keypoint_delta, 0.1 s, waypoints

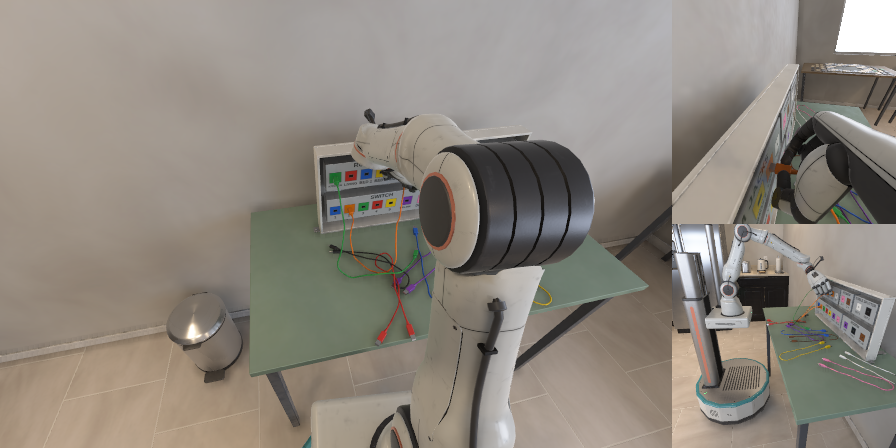R 198 504 730, -6 83 55, 99 -1 12, 0, tips 23 51 154, 27 82 157, 9 64 88, -14 62 79, -32 60 71. Base. Camera 731, 0 70 72, 100 0 0

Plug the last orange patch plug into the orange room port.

R502498502495500499504500500t503513494i502487493m500500500r500501500l501500500 B500500500
